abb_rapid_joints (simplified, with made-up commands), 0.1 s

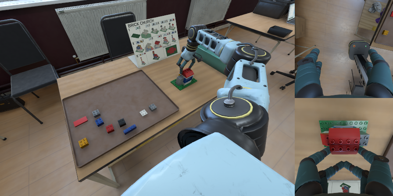R joints 60 84 -63 58 91 -82 -107, 404 -663 92, 9 0 -100, 17 99 1, 56, tips 19 -35 130, 19 37 131, -19 5 123, -19 -5 123. L joints 142 71 -116 107 -67 108 -54, 396 340 314, 0 0 -100, 0 -100 0, 112, tips 19 66 131, 19 -66 131, -19 -66 131, -19 66 131. Torso joints 660. Head -44 50. Camera 106 -52 556, 46 -45 -77, -70 -72 0
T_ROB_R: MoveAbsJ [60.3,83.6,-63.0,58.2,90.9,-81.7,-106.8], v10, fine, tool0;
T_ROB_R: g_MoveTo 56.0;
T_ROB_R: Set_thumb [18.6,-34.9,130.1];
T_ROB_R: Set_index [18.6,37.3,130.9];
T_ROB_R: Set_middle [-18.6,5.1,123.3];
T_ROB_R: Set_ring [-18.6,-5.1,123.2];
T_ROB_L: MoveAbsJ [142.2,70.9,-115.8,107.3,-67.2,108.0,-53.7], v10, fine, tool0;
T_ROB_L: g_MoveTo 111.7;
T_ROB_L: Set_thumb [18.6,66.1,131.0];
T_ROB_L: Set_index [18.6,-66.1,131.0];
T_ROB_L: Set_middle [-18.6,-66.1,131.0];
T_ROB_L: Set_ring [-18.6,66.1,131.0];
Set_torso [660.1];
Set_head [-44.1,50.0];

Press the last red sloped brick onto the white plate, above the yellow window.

T_ROB_R: MoveAbsJ [58.9,83.2,-63.7,57.7,91.9,-79.7,-107.0], v60, fine, tool0;
T_ROB_R: g_MoveTo 41.4;
T_ROB_R: Set_thumb [18.7,3.2,117.0];
T_ROB_R: Set_index [21.6,-17.4,103.1];
T_ROB_R: Set_middle [-18.6,-12.7,111.7];
T_ROB_R: Set_ring [-18.6,13.4,111.4];
T_ROB_L: MoveAbsJ [142.2,70.5,-115.8,107.1,-67.1,108.0,-53.6], v20, fine, tool0;
